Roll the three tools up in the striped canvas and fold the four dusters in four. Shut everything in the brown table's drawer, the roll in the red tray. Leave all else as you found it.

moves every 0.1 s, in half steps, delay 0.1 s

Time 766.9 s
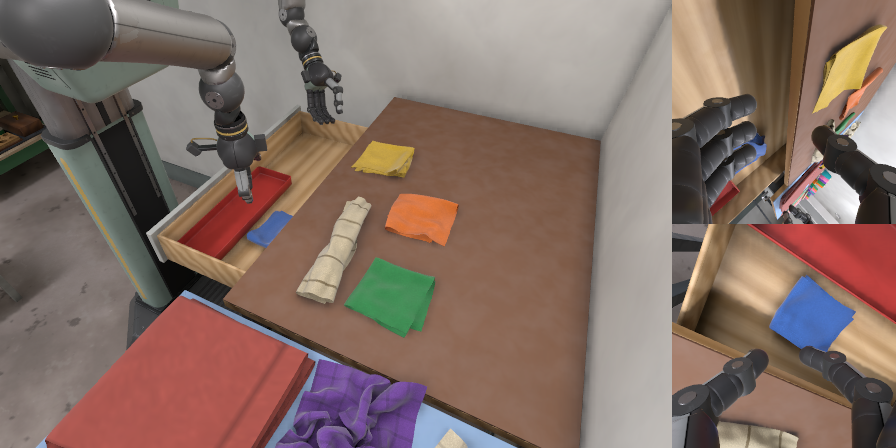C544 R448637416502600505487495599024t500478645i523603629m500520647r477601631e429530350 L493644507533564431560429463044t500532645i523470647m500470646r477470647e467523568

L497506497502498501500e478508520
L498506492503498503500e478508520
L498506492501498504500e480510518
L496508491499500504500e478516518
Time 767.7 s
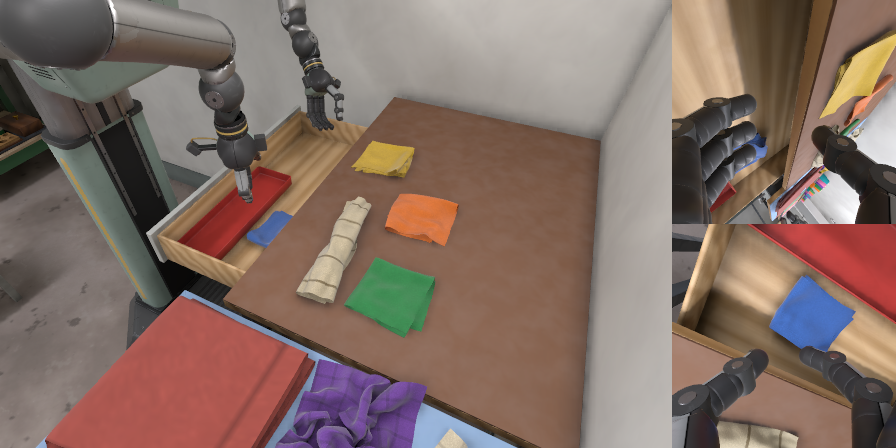C544 R448637416502600505487495599024t500478645i523603629m500520647r477601631e429530350 L492648504530566432565433464044t500532645i523470647m500470646r477470647e457528576

L491508471500504506500e487528514
L491508465500506506500e488530511
L490506463500508506500e492532508
L490504461500508506500e493532506
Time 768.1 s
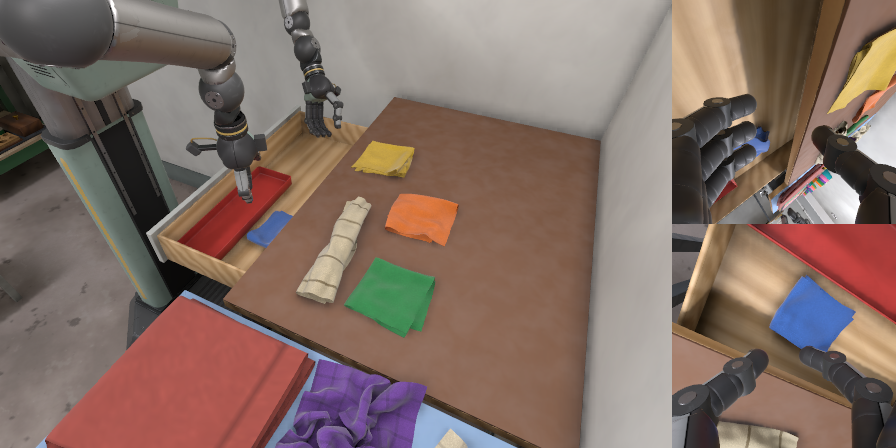C544 R448637416502600505487495599024t500478645i523603629m500520647r477601631e429530350 L491650498525567430567436462044t500532645i523470647m500470646r477470647e454534579

Re501496504 L489504457500510506500e499534504
L487502456500512506500e501534502
L490496455499512504500e506530500
L486498454500514506500e509532496
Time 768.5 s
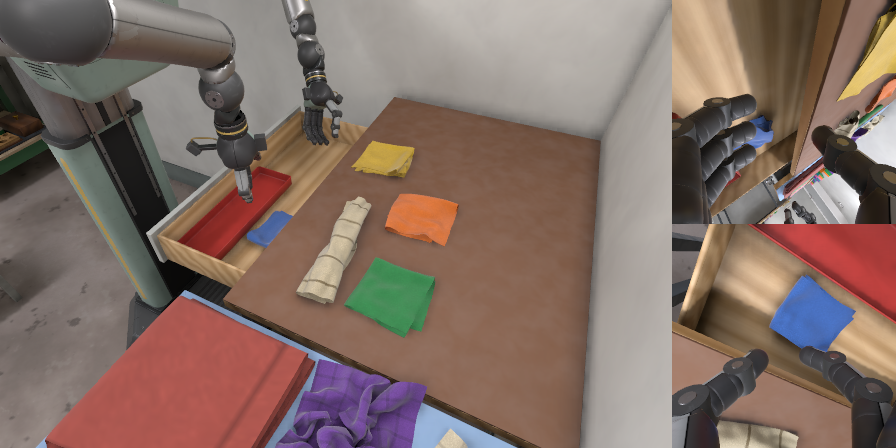C544 R449637416502600505487495599024t500478645i523603629m500520647r477601631e429529350 L489651489516568428567439458044t500532645i523470647m500470646r477470647e454540580

Re502500501 L490494453501516504500e514530492
L488496454503516503500e516530492
L490490455503518503500
L488490460505520503500
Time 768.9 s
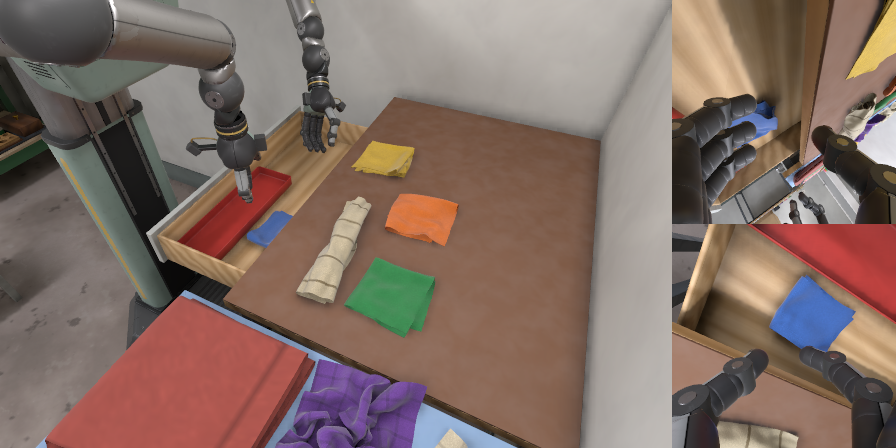C544 R448637416502600505487495599024t500478645i523603629m500520647r477601631e429529350 L487650479506568427564441450044t500532645i523470647m500470646r477470647e456547579

L490486463506520500500
L491486465506520498500
L494484469508520498500
L495482474510520497500
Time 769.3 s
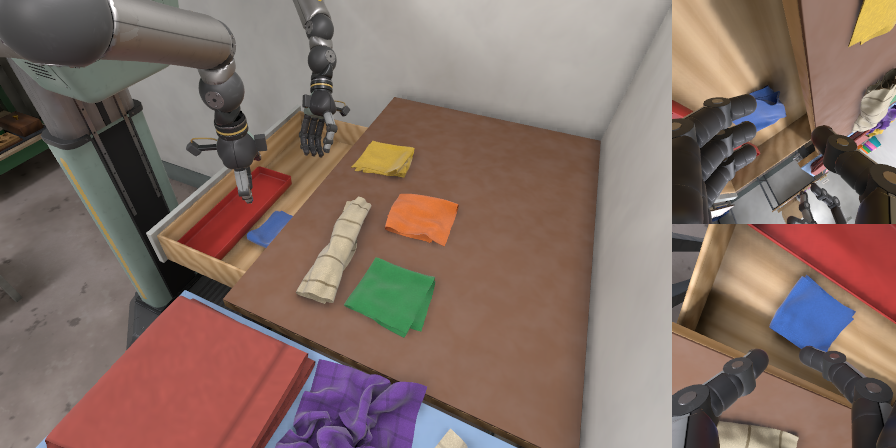C544 R448637416502600505487495599024t500478645i523603629m500520647r477601631e429530350 L485648470495571430556444439044t500532645i523470647m500470646r477470647e460551576

L497480480510520497500
L498480484511520495500
L501480489513518495500
L505480495515518494500
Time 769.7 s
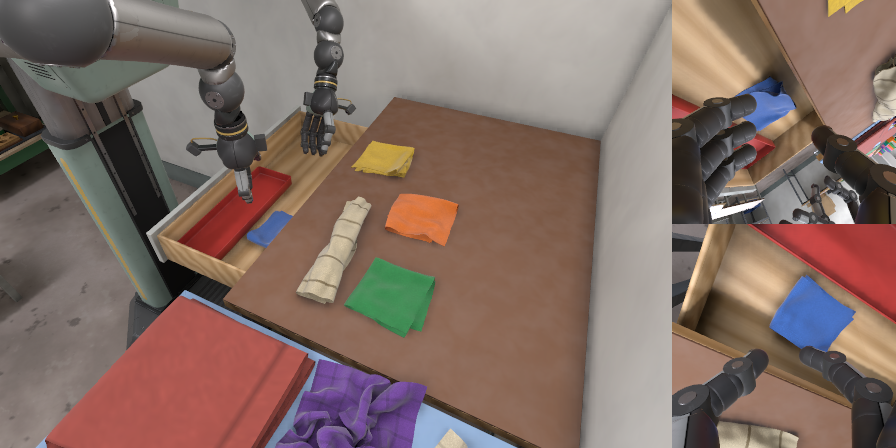C544 R448637416502600505487495599024t500478645i523603629m500520647r477601631e429529351 L484645466486577437544448427044t500532645i523470647m500470646r477470647e465555572

L508478500514518492500
L511476501514516492500
L512478507516516492500
L517476510516514490500
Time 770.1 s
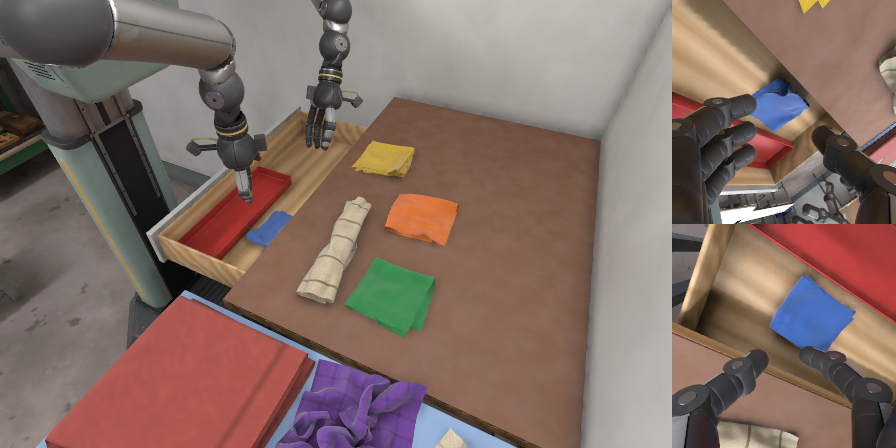C544 R448637416502600505487495599024t500478645i523603629m500520647r477601631e429529351 L486641466483584448532454417044t500532645i523470647m500470646r477470647e469556568

L518474512516512490500
L517472516516512492500
L520472520518512491500
L520472520518510489500
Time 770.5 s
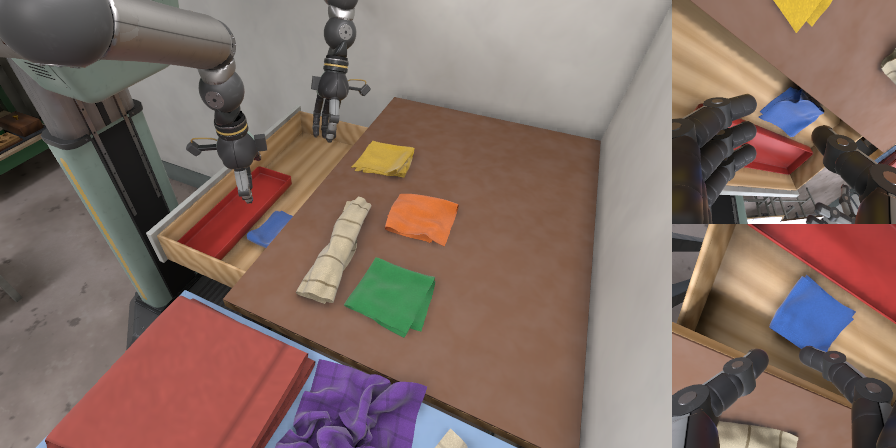C544 R448637416502600505487495599024t500478645i523603629m500520647r477601631e429529351 L491635470484590460520463409044t500532645i523470647m500470646r477470647e473556565

L520472520516508490500
L518472520516506490500
L520472522514506490500
L520472522514506492500e517456487
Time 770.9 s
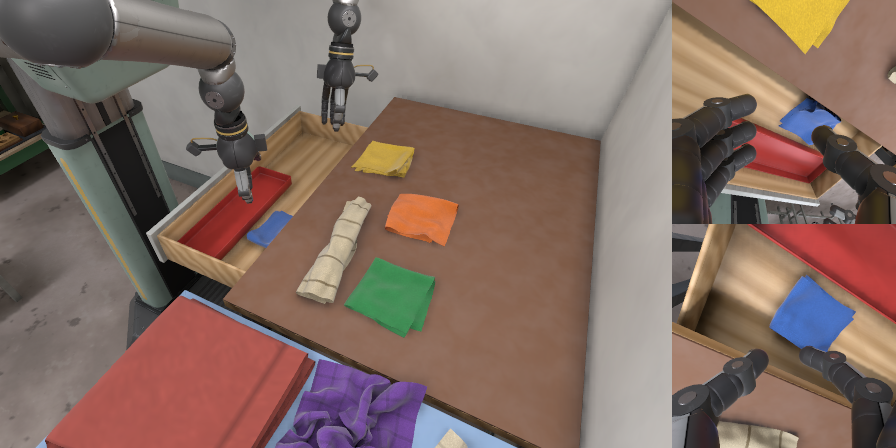C544 R448637416502600505487495599024t500478645i523603629m500520647r477601631e429529351 L496630475489595472512473404044t500532645i523470647m500470646r477470647e477555562

L518472522514504492500
L519470524514502490500
L513474519511502493500
L510478516511502493500
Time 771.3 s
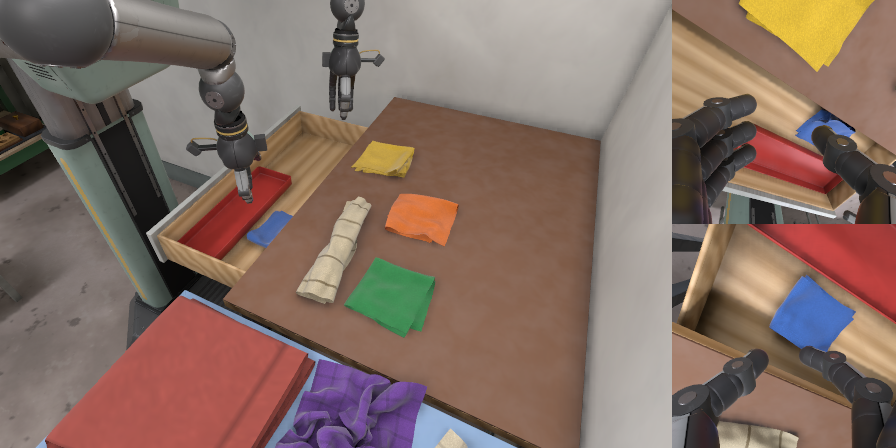C544 R448637416502600505487495599024t500478645i523603629m500520647r477601631e429530351 L500624480495598482507483402044t500532645i523470647m500470646r477470647e479548560

L510480516509502494500
L509482512507502494500
L507484511507500496500
L504486507505500497500e497364480
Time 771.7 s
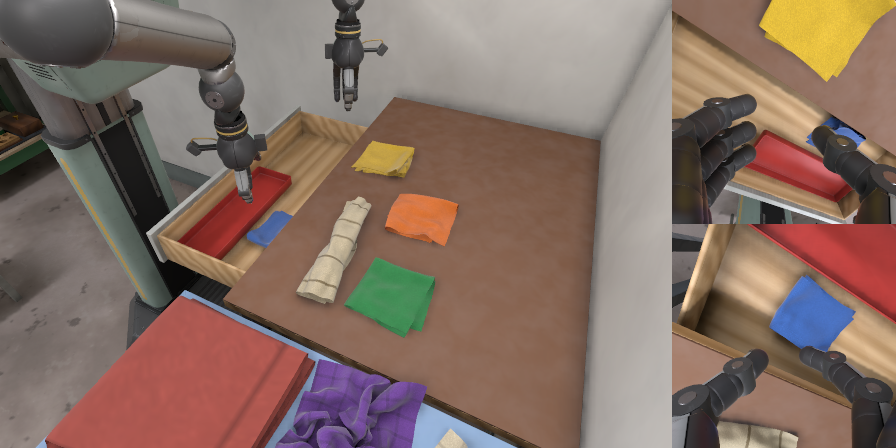C544 R448637416502600505487495599024t500478645i523603629m500520647r477601631e429530351 L503620484499599488505488401044t500532645i523470647m500470646r477470647e479544559

L502492506
L503492512
L502492516502498499500
hold
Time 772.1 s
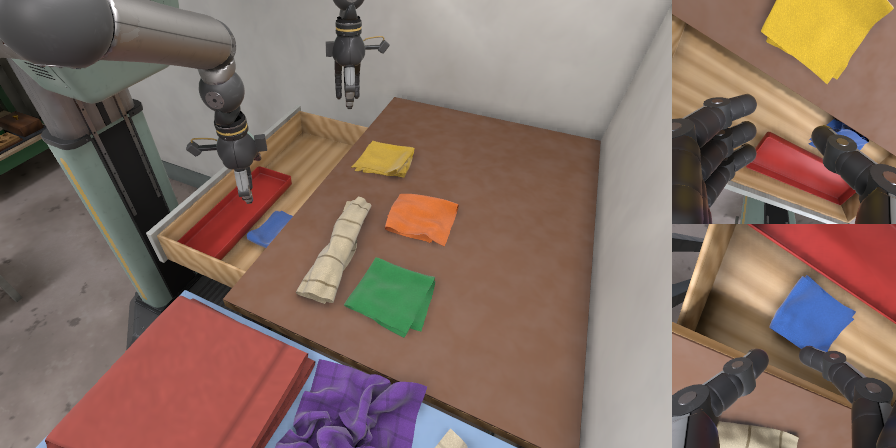C544 R448637416502600505487495599024t500478645i523603629m500520647r477601631e429530350 L504619484500600491504491401044t500532645i523470647m500470646r477470647e479529557

L497500503
hold
Li500499500r500499500
Lt500507502i500489502m500494502r500490502
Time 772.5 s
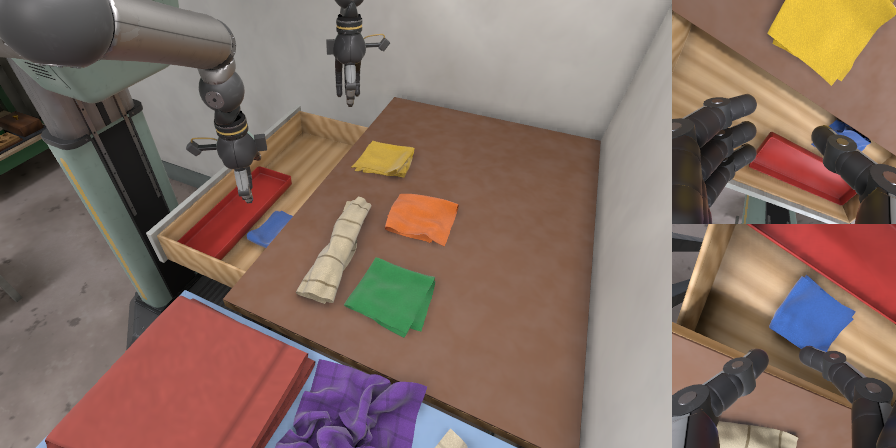C544 R448637416502600505487495599024t500478645i523603629m500520647r477601631e429530351 L504619485500600491504491401044t500532645i523470647m500470646r477470647e479527557

Lt500521505i500470502m500479504r500469502
Lt500535503i500450496m500465502r500446494
Lt500535499i500442484m500463498r500441483
Lt500528496i500455481m500474496r500461485
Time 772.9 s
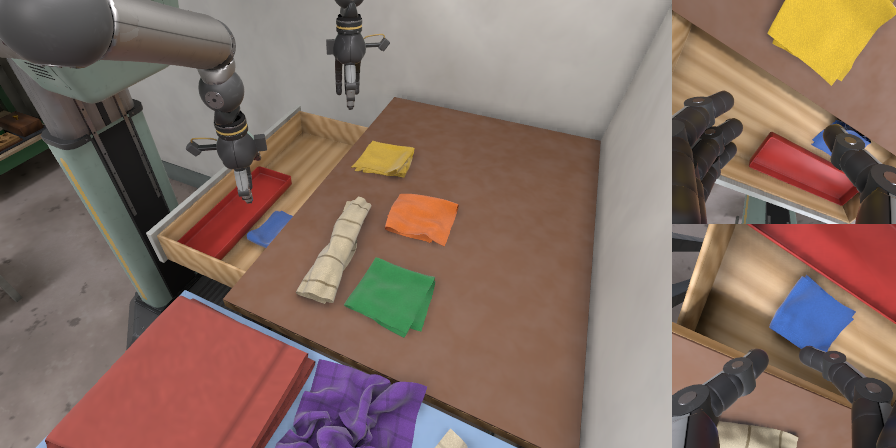C544 R448637416502600505487495599024t500478645i523603629m500520647r477601631e429530351 L504619485500600491504491400078t500547649i523444650m500452650r477443650e479527557

Lt500517496r500481489
Lt500510497i500489491r500490492
Lt500504498i500496496r500493494
Rr500502498 Li500496496
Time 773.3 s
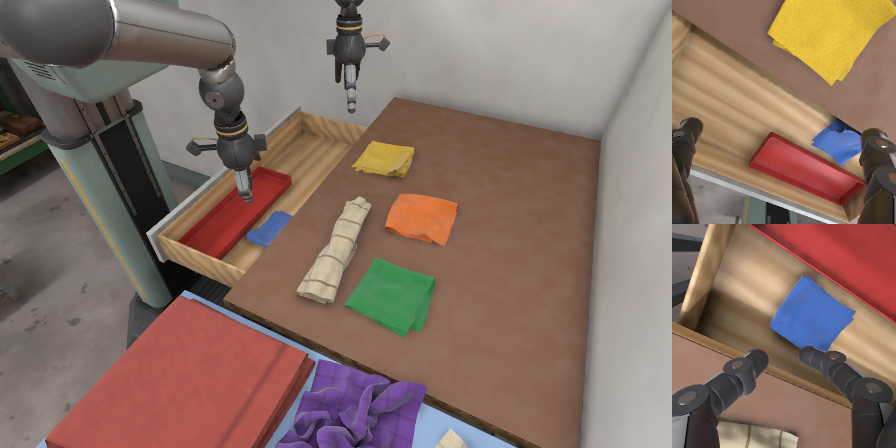C544 R448637416502600505487495599024t500478645i523603629m500520647r477601631e429530351 L504619485500600491504491400126t500574646i523401632m500427647r477403634e479527557

Rt500492503i500496503m500508502r500498501
Rt500475506i500487510m500525505r500489508 Lt500501500
Rt500461504i500479514m500538503r500481512
Rt500455499i500476514m500546498r500483510
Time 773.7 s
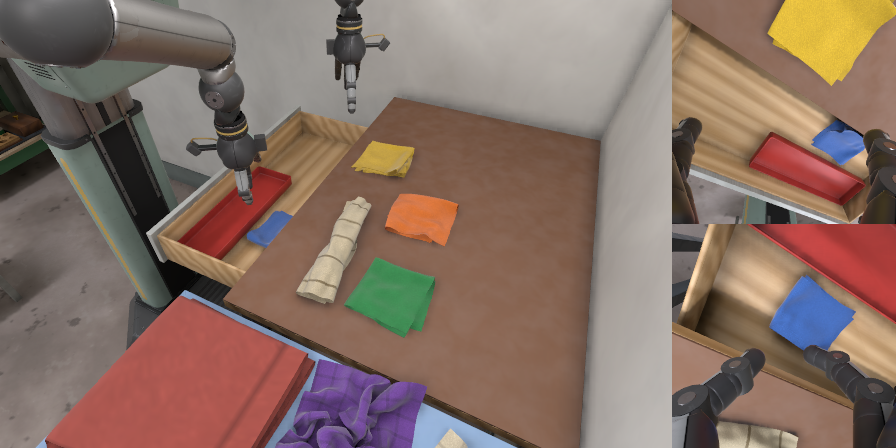C544 R448637416502600505487495599038t500472647i523599632m500528649r477595635e429530351 L504619485500600491504491400126t500575645i523401632m500427647r477398629e479527557

Rm500533495r500490505
Rr500498500
Rt500488496i500496502r500502498
Rm500503499r500504497
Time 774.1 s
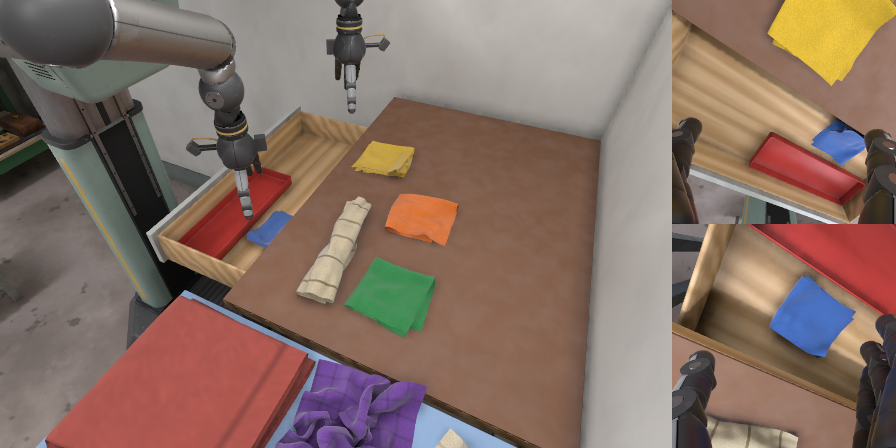C544 R448637416502600505487495599123t500431647i523576646m500571648r477574648e429530351 L504619485500600491504491400126t500576645i523401632m500427647r477398629e479527557

R498498499500498500500t500497498i500497500m500499500r500499498 L499498496t500498500i500497497m500502500
R507496494500494500500t500503499i500494500m500495500r500496498 L507500486501502496500t500495500m500505500
R518494489498490501500t500507499i500491500m500491500r500492498 L515500471502506493500t500491500m500508500
R532492481498484501500t500510500i500490500m500490500r500492498 L525504454504510493500t500490500m500510500
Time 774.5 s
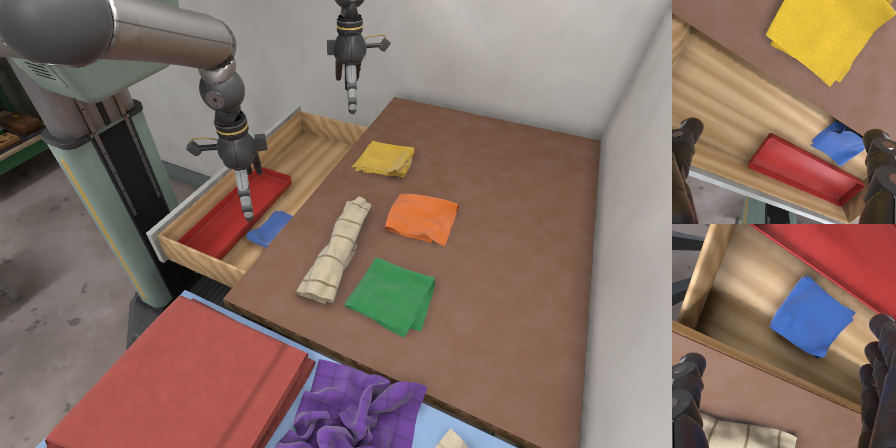C544 R449636416502600505485495599126t500427645i523572647m500571647r477570649e429529350 L505619484501600491504491400126t500574645i523401632m500429647r477398629e480526556

R540492477498478501500t500510500i500490500m500489500r500492499 L534506441504514491500t500490500m500511500
R545492474498474501500t500509500i500489500m500489500r500491500 L539508436505516486500t500491500m500511500
R545490474496474501500t500507500i500489500m500489500r500490500e505482513 L538508439505516486500t500493500m500511500e536498431
R543490474496476501500t500506500i500489500m500489500r500489500e506482517 L536508441503516487500t500494499m500511500
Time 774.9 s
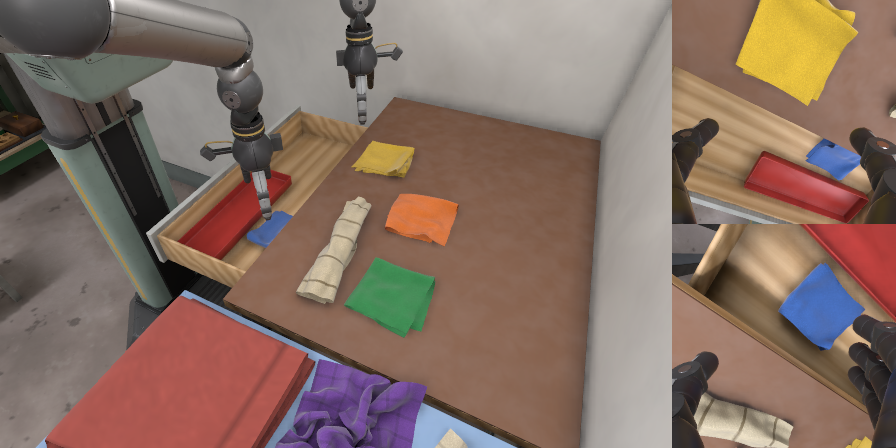C544 R458635411501600504470497595103t500438646i523559647m500558647r477560647e429527351 L513621472507600494493495400103t500562646i523401633m500442647r477398629e488522542

R542494477496474499500t500506500i500496500m500496500r500490500 L534510441503516487500t500494499m500511500
R542496477498474499500t500507500i500496500m500496500r500497500 L534512441503516487500t500493499m500511500
R541496475498474501500t500508499i500496500m500497500r500496500 L534512441503514489500t500492500m500511500
R539498475498474501500t500498500i500499500m500499500r500500499 L532512446500512492500t500491500m500512500
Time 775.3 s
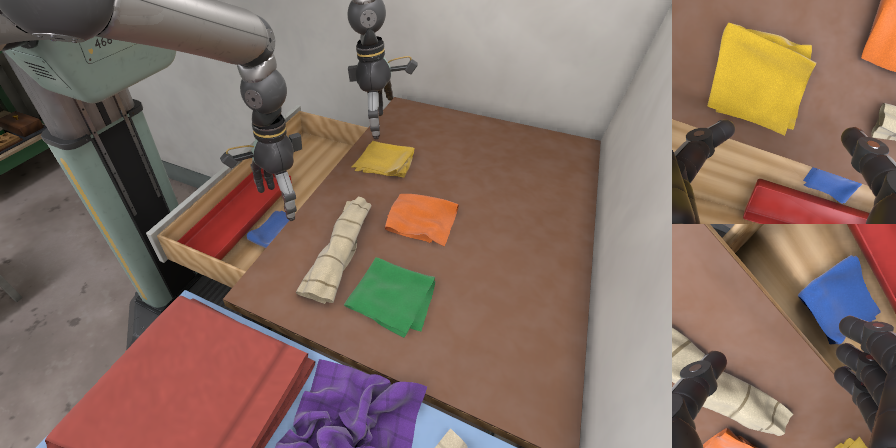C544 R468634406500600501452499588088t500444646i523551647m500550647r477549647e430524354 L522623460515599496481499402083t500555645i523401633m500454647r477398629e494522528

R538500478500474500500t500503500i500495500m500496500r500495500 L530514449498512492500t500491500m500512500
R534500479500474500500t500500499i500499500m500499500r500499500 L531516451498512492500t500491500m500511500
R534500479499476498500t500505499 L529516451498510494500t500491500m500505500
R533502477499476498500t500506500i500498500m500498500r500498500 L528516449497510495500t500491500m500504500
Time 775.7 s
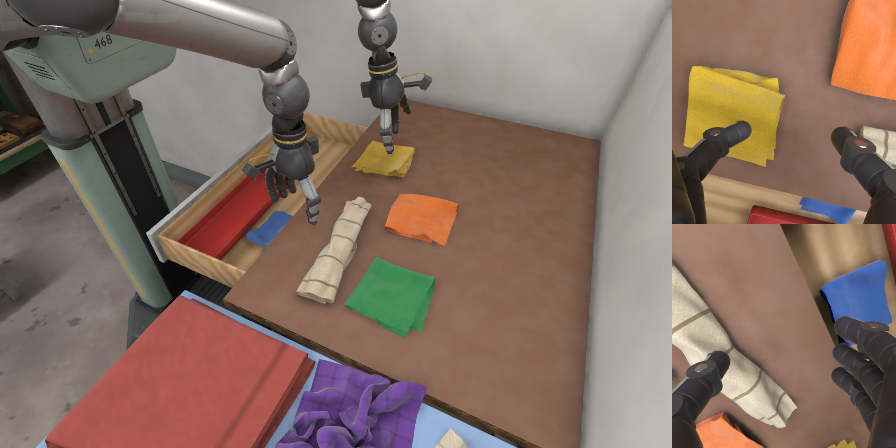C544 R477634401499600500435499576082t500447646i523547647m500547647r477546647e431523356 L529627448520598494472500404061t500546645i523401633m500468647r477398629e497524516

R533502477500474500500t500511500i500495500m500495500r500495500 L529518451497512495500t500491500
R536502478500474500500t500501500i500500499m500500499r500500499e511498520 L529520453498512492500t500490500e508532461
R535504476500474500500t500499500i500502500m500502500r500502500e511498520 L526522456498510492500t500498500m500505499
R535504476499474498500 L524524459497510495500t500490498i500498498m500518495r500503503
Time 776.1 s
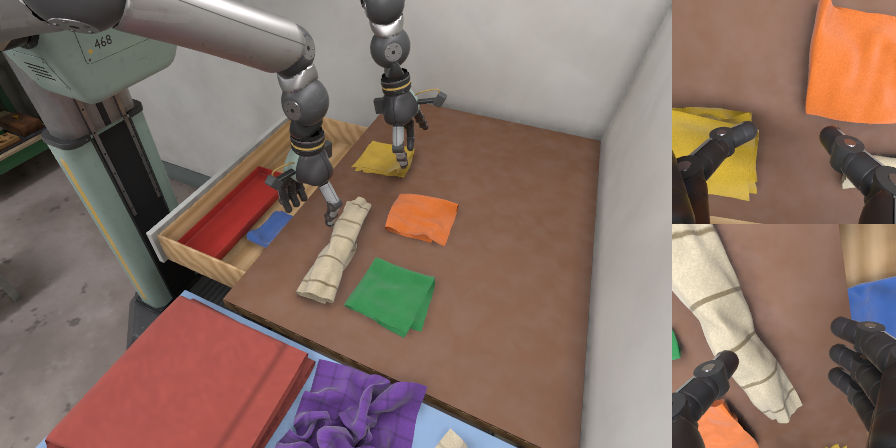C544 R485635396499600500422499562072t500454645i523544647m500544647r477544647e433523360 L537632437523597491464500407048t500537645i523401633m500471647r477398629e499528507

R536506478499474498500m500502500 L524524459499510496500t500498500i500496496m500501500r500499500
R537514476500474500500e515526519 L524526459499508498500t500495500m500496501
R535518476500476500500e514538515 L523528463499508498500i500496496
R528518480500480500500e513536511 L517526471499506498500
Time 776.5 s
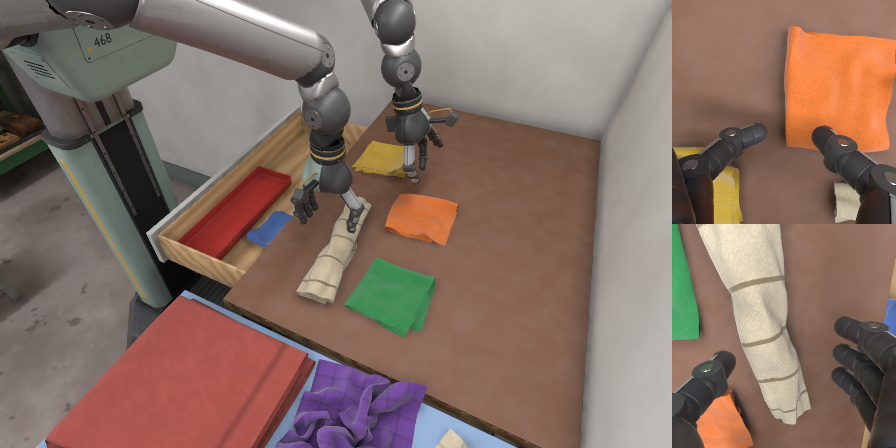C544 R494637392499600500411499545078t500451645i523547647m500547647r477547647e435525364 L543638428525596488457500410037t500532645i523402633m500477646r477398630e500533498

R522512488499484498500e511528512 L511516480499504498500i500494494
R509506494499492498500 L503504489r500498498
L498502499
Li500496496
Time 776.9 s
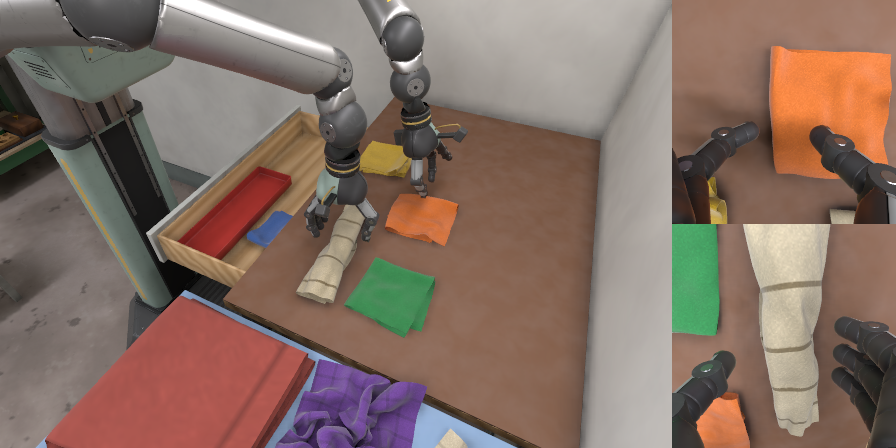C544 R499640389499600500406499535078t500451645i523547647m500547647r477547647e437531365 L546642424525596488454500411040t500530645i523401633m500472647r477399631e500537493

R498498501
Rt500502500i500499500m500498500r500499500 Li500496496
R498506499t500505500i500495500m500495500r500495500 Li500496496
R496512499
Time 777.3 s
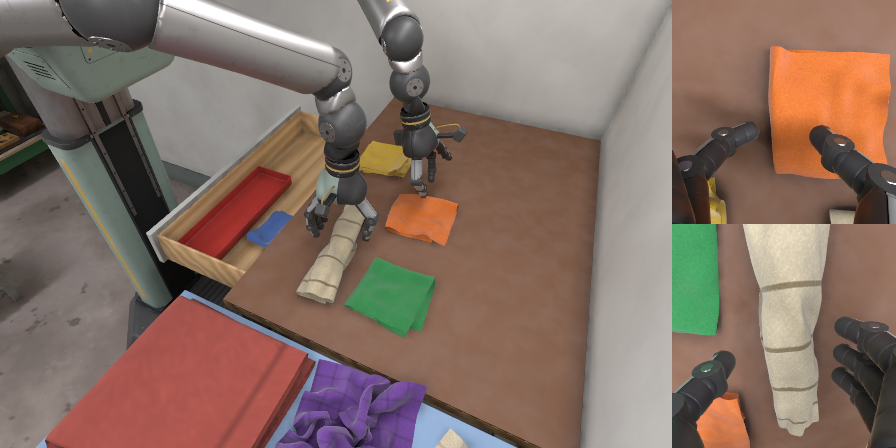C544 R499640389500600500406500535078t500452645i523547647m500547647r477547647e437530365 L546642424525596487454500411040t500530645i523401633m500472647r477399631e500537493

R496518501t500501500i500500499m500499500r500500499
R496522501t500505500i500498500m500498500r500498500 Li500496496
R494526502t500501500m500499500e504534499 L498496501
R496526501t500505500i500496500m500497500r500496500e504538499
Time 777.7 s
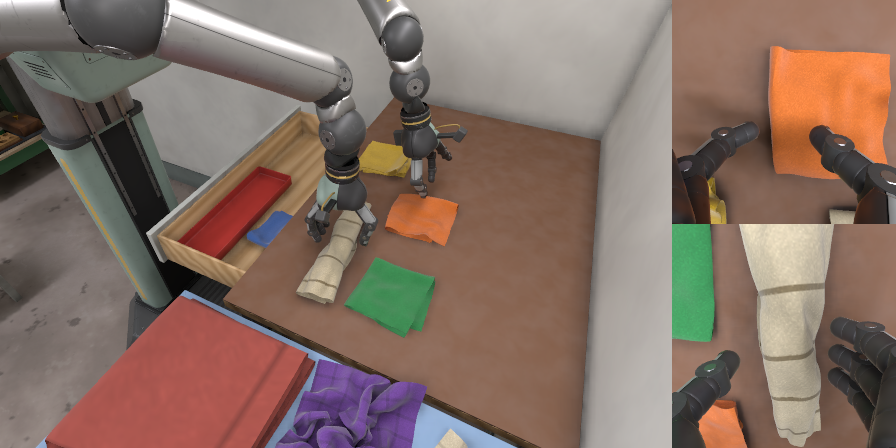C544 R499644388500600500406500535071t500455645i523544646m500543647r477544646e438533366 L546642423525596487454500411040t500530645i523402633m500472647r477399631e500537493

R495526497t500500499i500499500m500499500r500499500 Li500496496
R496526499
R496522501t500499500
R498512501t500499500
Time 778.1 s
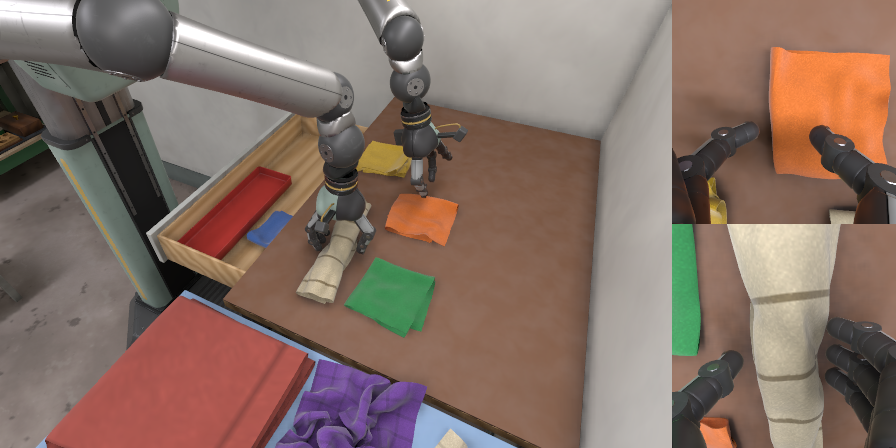C544 R498651388500600500406500535066t500457645i523541647m500541647r477541647e438539365 L546642424525596487454500411040t500530645i523402633m500472647r477399631e500537493

R496506501 Li500496496
hold
hold
hold
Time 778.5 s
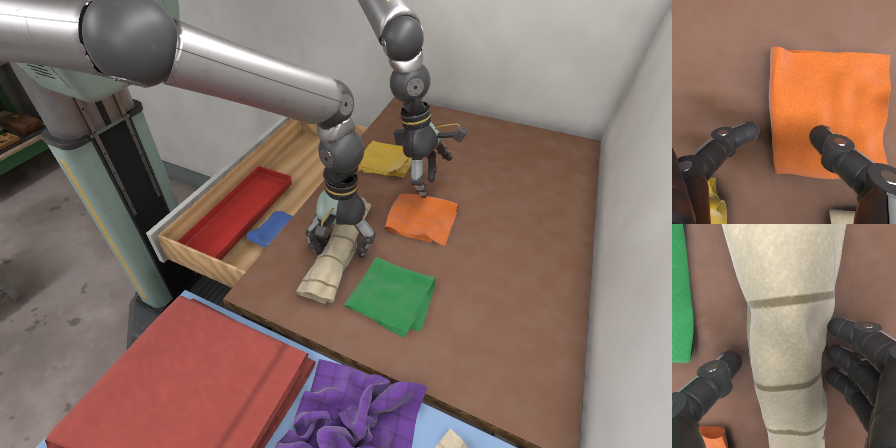C544 R498653389500600500406500535067t500457645i523542647m500541647r477542647e438541365 L546642424525596487454500411040t500530645i523402633m500472647r477399631e500537493

Rt500504500i500496500m500496500r500496500 Li500496496
Rt500505500i500495500m500495500r500495500
Rt500505500i500495500m500495500r500495500
Rt500505500i500495500m500495500r500495500
Rt500505500i500495500m500495500r500495500 Li500496496
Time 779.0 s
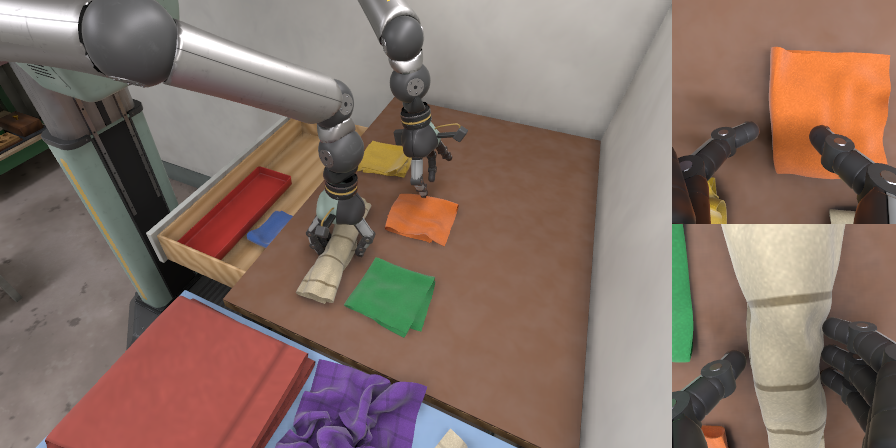C544 R498653389500600500406500535059t500461645i523538647m500537647r477537647e438541365 L546642424525596487454500411040t500530645i523402634m500472647r477399631e500537493

R498498499t500505500i500495500m500495500r500495500
Rt500505500i500495500m500495500r500495500
Rt500505500i500495500m500495500r500495500
Rt500505500i500495500m500495500r500495500
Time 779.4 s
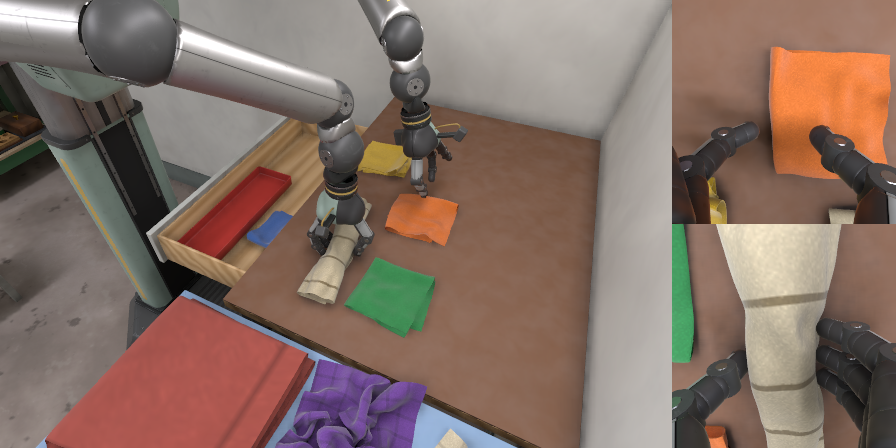C544 R498653389500600500406500535049t500466645i523533647m500532647r477532647e438541365 L546642424525596487454500411040t500530645i523403634m500472647r477399631e500537493

Rt500505500i500495500m500495500r500495500 Li500496497
Rt500505500i500495500m500495500r500495500
Rt500505500i500495500m500495500r500495500
Rt500505500i500495500m500495500r500495500 Li500496496
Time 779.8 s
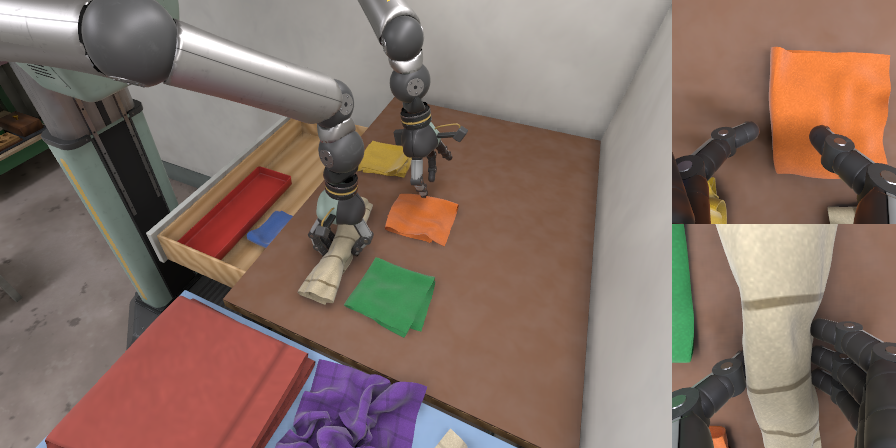C544 R498653389500600500406500535039t500470645i523528647m500527647r477527647e438541365 L546642424525596487454500411040t500530645i523401632m500472647r477399631e500537493

Rt500505500i500495500m500494500r500494500
Rt500505500i500495500m500494500r500494500 Li500496497
Rt500505500i500495500m500494500r500494500
Rt500506500i500494500m500494500r500494500
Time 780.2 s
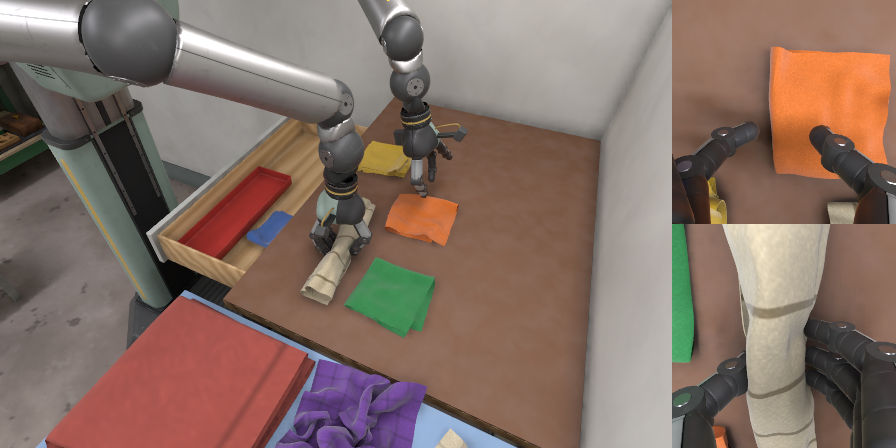C544 R498653389500600500406500535032t500473645i523523647m500522647r477523647e438541365 L546642424525596487454500411040t500530645i523400631m500472647r477399631e500537493

Rt500501499m500493499r500493499 Li500499499
Rt500501499i500494499m500493499r500492499
Ri500493499m500492499r500492499
Rt500502499i500493499m500492499r500492499
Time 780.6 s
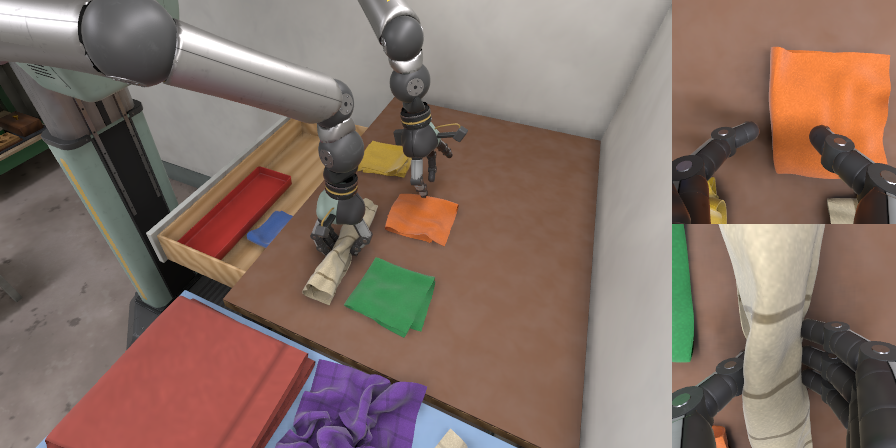C544 R498653389500600500406500535030t500471646i523520647m500519648r477520648e438541365 L546642424525596487454500411040t500530645i523397629m500472647r477399631e500537493

Rt500502499r500492499
Rt500502500i500494500m500492499r500492499
Rt500502500i500494500m500492499r500492499
Rt500501500i500493500m500492499r500492499
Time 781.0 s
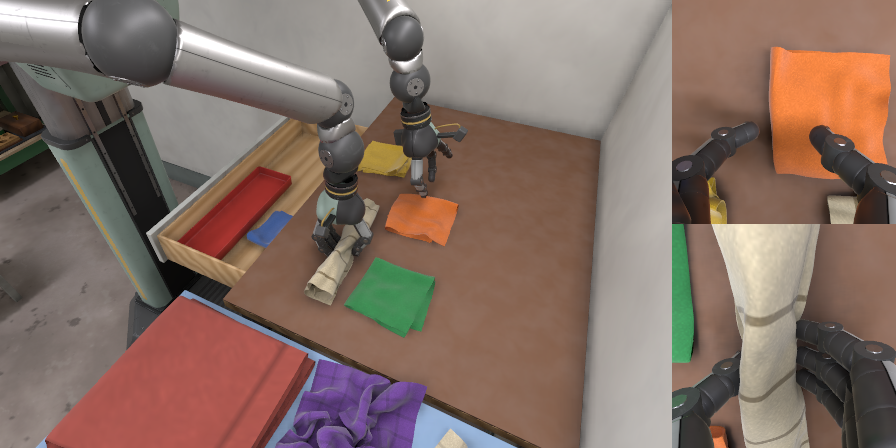C544 R498653389500600500406500535028t500468646i523516647m500514648r477515648e438541365 L546642424525596487454500411040t500530645i523398629m500472647r477399631e500537493

Rt500502499i500492499m500492499r500491499
Ri500492499m500491499r500491499
Rt500502499i500492498m500491498r500491498
Ri500493499m500492499r500492499
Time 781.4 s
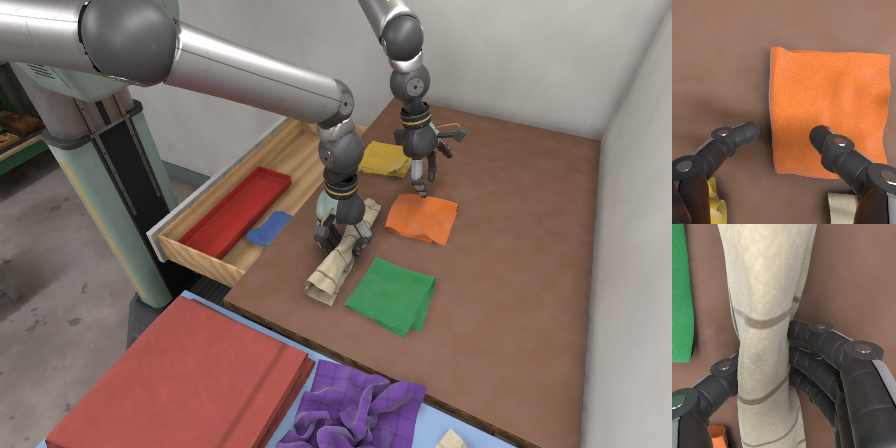C544 R498653389500600500406500535022t500468645i523509647m500507648r477508648e438541365 L546642424525596487454500411040t500530645i523398629m500472647r477399631e500537493

Ri500494500m500494499r500493499
Ri500495500
Rt500504499i500498499r500497498
Rt500511498i500496497m500495497r500495497
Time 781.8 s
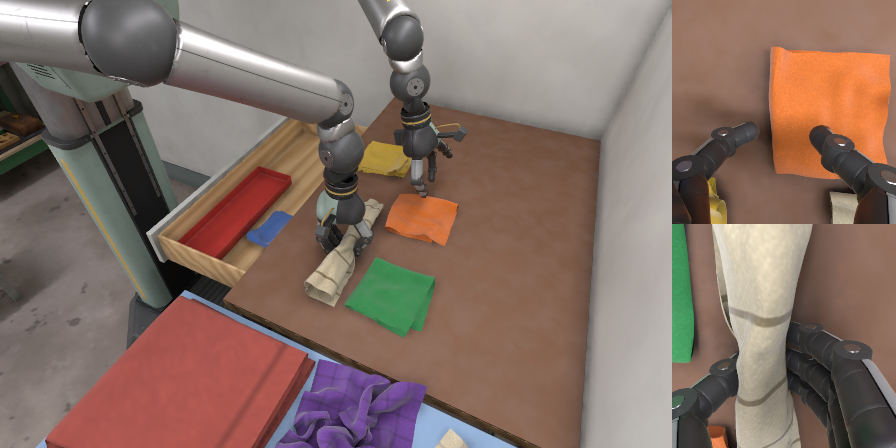C544 R498653389500600500406500535018t500467645i523503647m500503647r477503647e438541365 L546642424525596487454500411040t500530645i523398629m500472647r477399631e500537493

Rt500517496i500494496m500492496r500493496
Rt500518495i500493496r500492496
Rm500492496
Rt500516496
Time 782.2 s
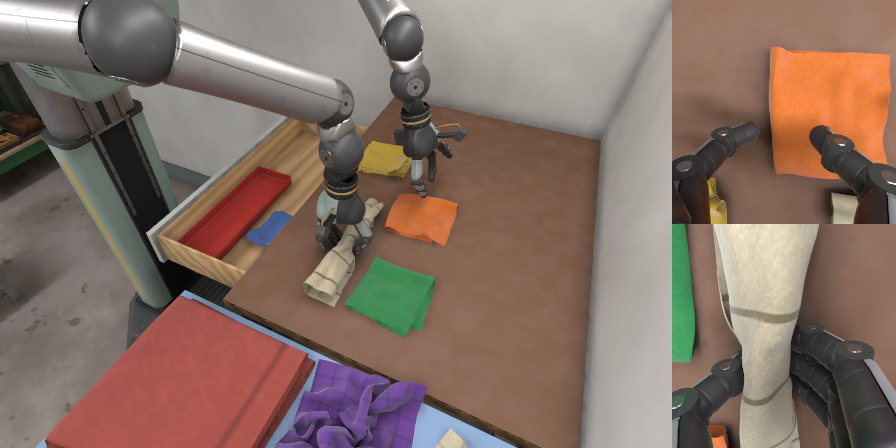C544 R498652389500600500406500535015t500469645i523503646m500502647r477502646e438541365 L546642424525596487454500411040t500530645i523398629m500472647r477399631e500537493

hold
hold
hold
hold
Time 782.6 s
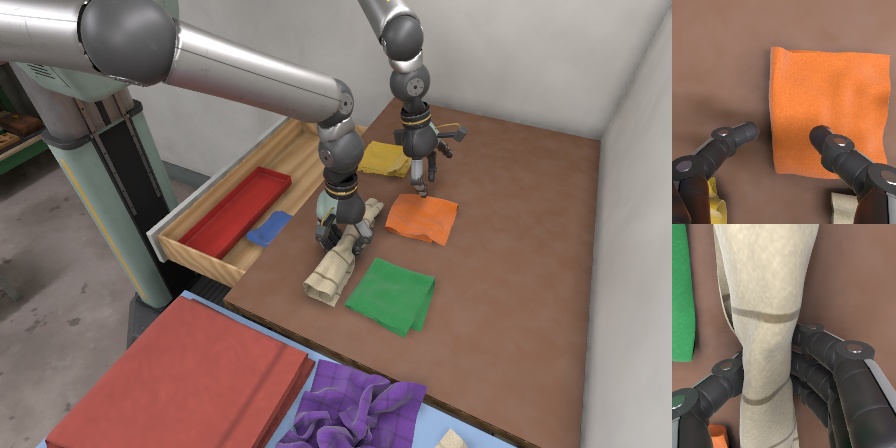C544 R498652389500600500406500535015t500469645i523503646m500502646r477501646e438541365 L546642424525596487454500411040t500530645i523398629m500472647r477399631e500537492

hold
hold
hold
hold
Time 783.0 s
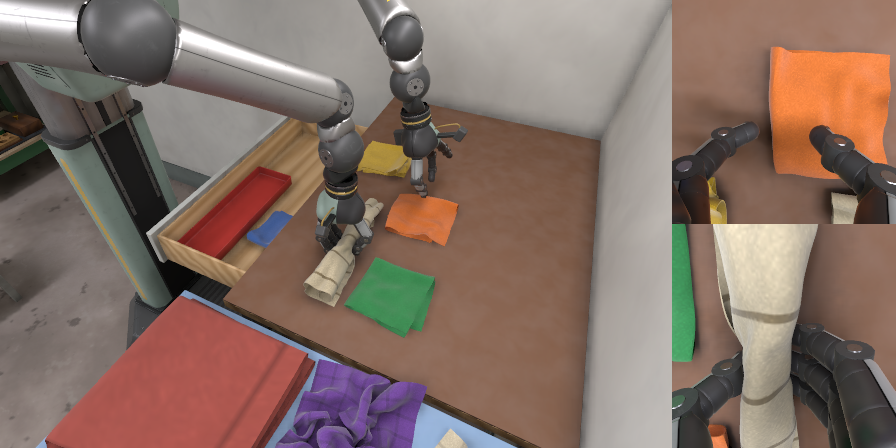C544 R498652389500600500406500535015t500469645i523503646m500502646r477501646e438541365 L546642424525596487454500411040t500530645i523398629m500472647r477399631e500537492

hold
hold
hold
hold
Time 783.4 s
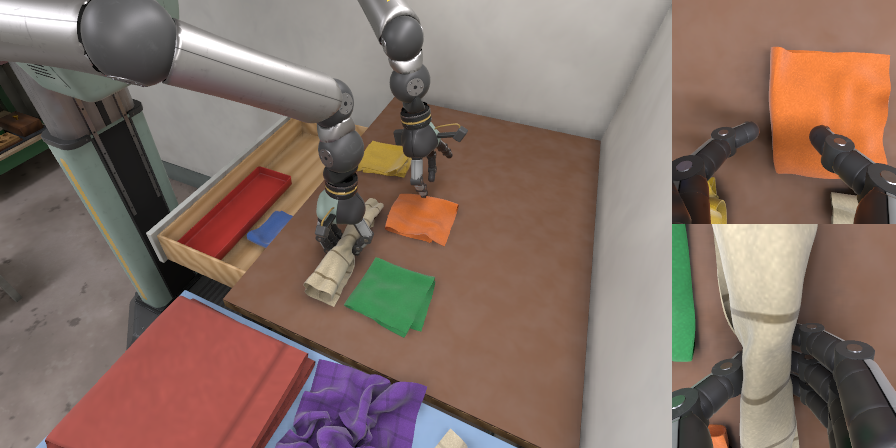C544 R498652389500600500406500535015t500469645i523503646m500502646r477501646e438541365 L546642424525596487454500411040t500530645i523398629m500472647r477399631e500537492

hold
hold
hold
hold
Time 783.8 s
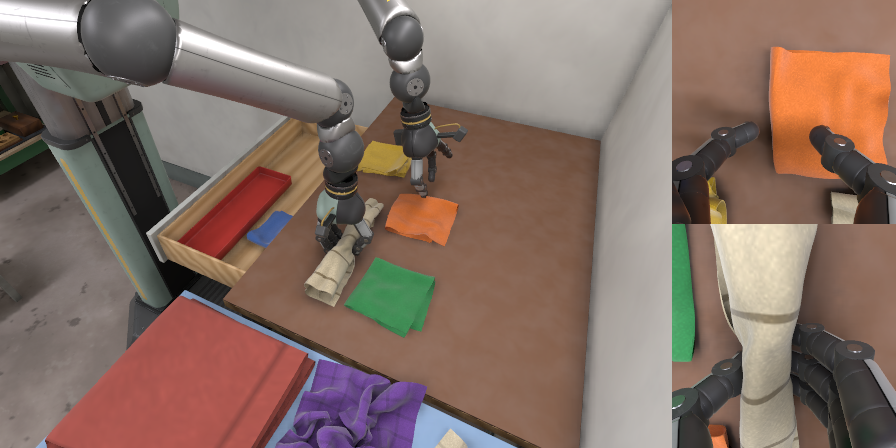C544 R498652389500600500406500535015t500469645i523503646m500502646r477501646e438541365 L546642424525596487454500411040t500530645i523398629m500472647r477399631e500537492

hold
hold
hold
hold
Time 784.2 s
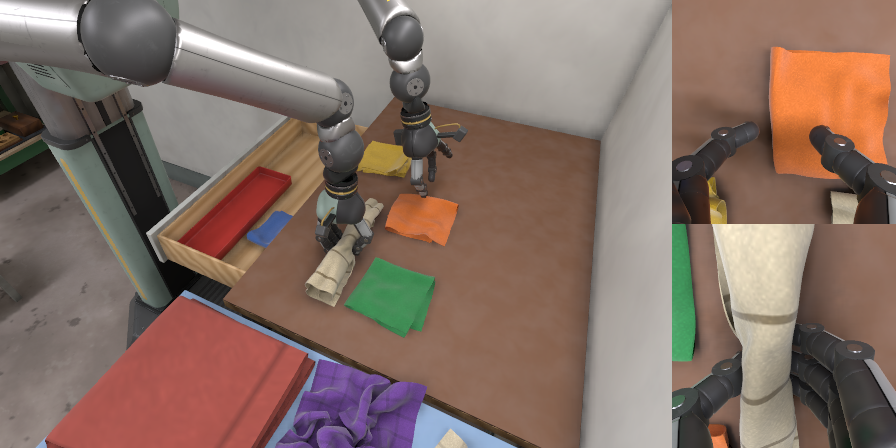C544 R498652389500600500406500535015t500469645i523503646m500501646r477501646e438541365 L546642424525596487454500411040t500530645i523398629m500472647r477399631e500537492

hold
hold
R496496499
R496488499
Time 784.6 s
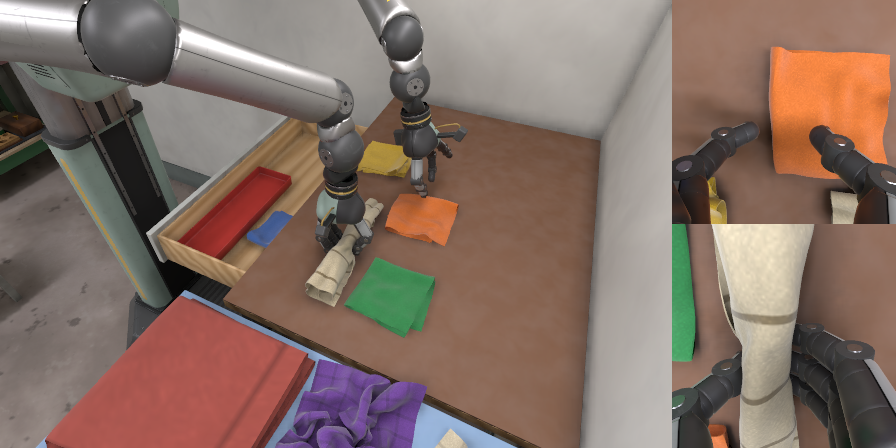C544 R498652389500600500406500535015t500469645i523503646m500501646r477501646e438541365 L546642424525596487454500411040t500530645i523398629m500472647r477399631e500537492

R498480499
R498474501
R496470501
R496468499
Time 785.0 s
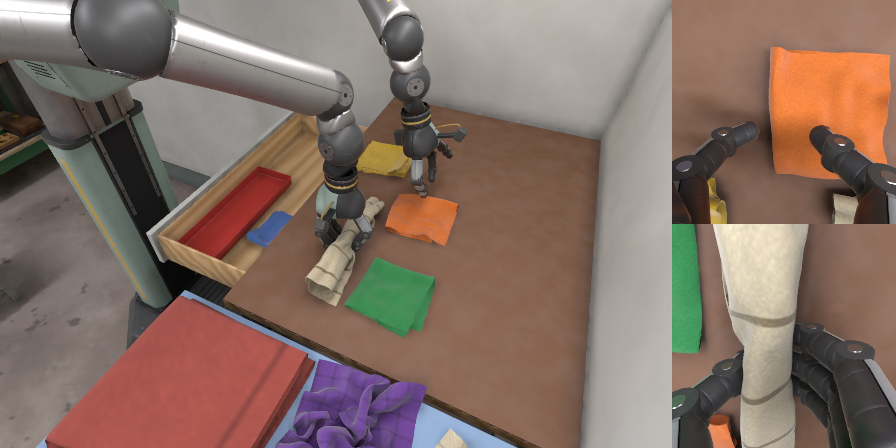C544 R498648389500600500406500535014t500469645i523503646m500501646r477501646e438538365 L546642424525596487454500411040t500530645i523398629m500472647r477399631e500537493

R498470499
R498472499
R498478501
R496484501
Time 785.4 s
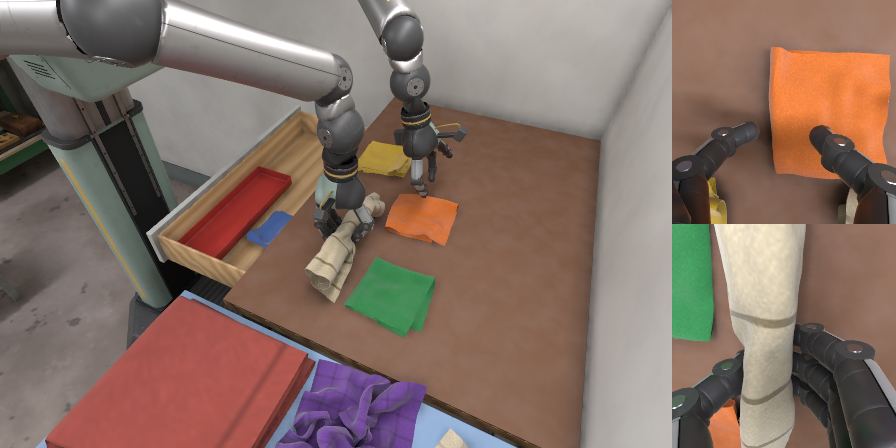C544 R498642388500600500406500535014t500469645i523503646m500501646r477501646e437534363 L546642424525596487454500411040t500530645i523398629m500472647r477399631e500537493

hold
R498494499
hold
hold
